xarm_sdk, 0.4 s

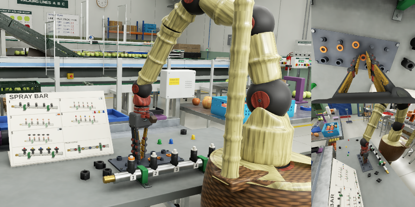R 530 167 886, 0 0 -100, -20 98 0, 21. Base. Camera -601 763 1337, 85 -50 -18, -50 -87 4
arm.set_servo_cartesian([529.8, 166.7, 886.4, -180.0, 0.1, -168.6])
arm.set_gripper_position(138)
base.move(0.0, 0.0, 0.0)

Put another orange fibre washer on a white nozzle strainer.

arm.set_servo_cartesian([488.3, 176.9, 940.4, -180.0, -0.1, -168.6])
arm.set_gripper_position(109)
base.move(0.2, 0.1, 0.0)
